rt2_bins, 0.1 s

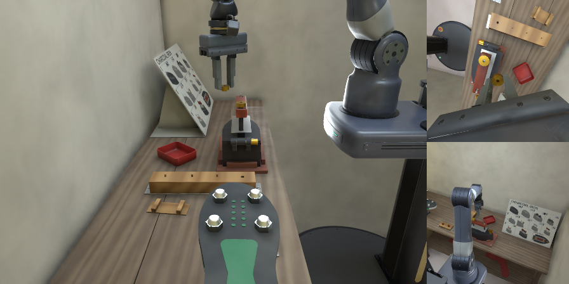R 483 134 227, 0 1 -100, 83 56 0, 26. Base. Camera 452 925 412, 7 -91 -40, -100 -7 -4

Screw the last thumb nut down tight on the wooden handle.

0 123 117 134 128 127 155 255 128 128 128
